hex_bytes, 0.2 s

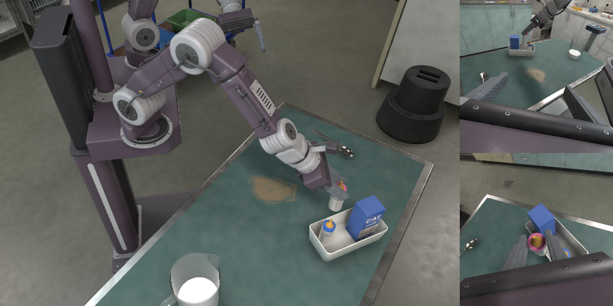R 284 742 585, 68 73 2, -2 5 -100, 35. L 50 633 1063, 25 46 -85, -97 10 -23, 110. Camera 929, 0 72 69, 100 0 0

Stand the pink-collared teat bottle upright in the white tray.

8839888AF74F7AE81DBA28017FE805800800800000
